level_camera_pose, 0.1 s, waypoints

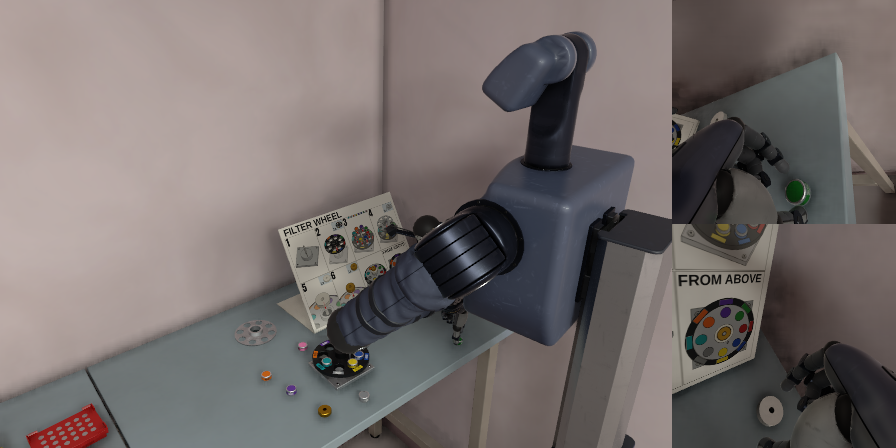R 246 802 1356, 0 100 0, 36 0 93, 32, tips 15 15 124, 15 79 125, 6 43 74, -10 40 66, -21 39 59. L 300 862 1142, 0 100 0, -40 0 -92, 21, tips 15 -21 124, 16 -72 125, 6 -44 74, -10 -40 66, -22 -39 59. Camera 891, -1 42 91, 100 3 0
R561700589500600500536500593032t500500500i500500500m500500500r500500500l500500500 L575716536500600500460500408021t500500500i500500500m500500500r500500500l500500500

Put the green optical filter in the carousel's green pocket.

R561701589500600500536500593031m500500499r500500499l499500499 L575717536500600500460500408016t500496500i500503500
